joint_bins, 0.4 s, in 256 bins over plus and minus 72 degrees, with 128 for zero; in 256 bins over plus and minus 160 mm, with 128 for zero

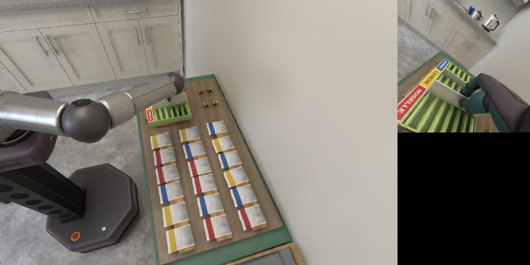R joints 30 80 66 78 -33 47 -69, 584 171 103, -1 6 -100, 1 100 6, 0, tips 14 43 124, 23 54 126, 6 55 125, -10 43 56, -22 42 51. Torso joints 710. Base. Camera 519 -516 808, 18 54 -82, 96 -26 3

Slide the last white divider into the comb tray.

130 125 132 130 128 130 131 1 128 128 128 128 128 128 128 128 128 128 128 128 128 128 128 128 128 128 128
